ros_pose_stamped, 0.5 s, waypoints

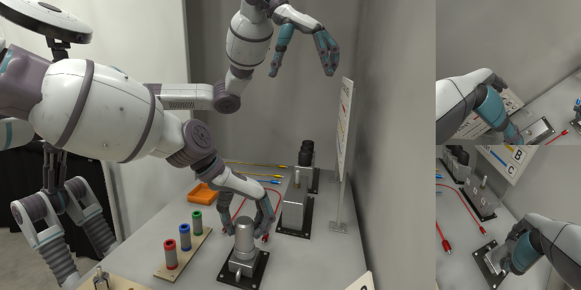R 747 -26 976, 0 -1 -100, 85 53 0, 38, tips 23 29 153, 30 88 155, 6 86 155. L 819 204 1332, 0 0 -100, -100 0 0, 119, tips 22 14 152, 30 -130 154, 6 -130 154. Base. Camera 940 -489 1334, -46 84 -29, 88 47 -4
right_pose: {position: {x: 0.7472, y: -0.0260, z: 0.9761}, orientation: {x: 0.485, y: 0.874, z: -0.004, w: 0.003}}
right_gripper: {position: 0.0378}
right_thumb: {thumb_x: 0.0232, thumb_y: 0.0289, thumb_z: 0.1532}
right_index: {index_x: 0.0301, index_y: 0.0880, index_z: 0.1547}
right_middle: {middle_x: 0.0057, middle_y: 0.0863, middle_z: 0.1547}
left_pose: {position: {x: 0.8191, y: 0.2038, z: 1.3318}, orientation: {x: -0.707, y: 0.708, z: 0.002, w: 0.000}}
left_gripper: {position: 0.1190}
left_thumb: {thumb_x: 0.0215, thumb_y: 0.0136, thumb_z: 0.1519}
left_index: {index_x: 0.0299, index_y: -0.1296, index_z: 0.1536}
left_middle: {middle_x: 0.0058, middle_y: -0.1301, middle_z: 0.1545}
base: {forward: 0.0000, left: 0.0000, turn_left: 0.000}

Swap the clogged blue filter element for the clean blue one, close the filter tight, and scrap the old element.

right_pose: {position: {x: 0.7475, y: -0.0259, z: 0.9796}, orientation: {x: 0.397, y: 0.918, z: 0.002, w: 0.002}}
right_gripper: {position: 0.0232}
right_thumb: {thumb_x: 0.0221, thumb_y: 0.0538, thumb_z: 0.1462}
right_index: {index_x: 0.0291, index_y: 0.0711, index_z: 0.1504}
right_middle: {middle_x: 0.0062, middle_y: 0.0776, middle_z: 0.1514}
left_pose: {position: {x: 0.8187, y: 0.2040, z: 1.3331}, orientation: {x: -0.707, y: 0.708, z: 0.001, w: 0.001}}
base: {forward: -0.0002, left: 0.0000, turn_left: 0.000}
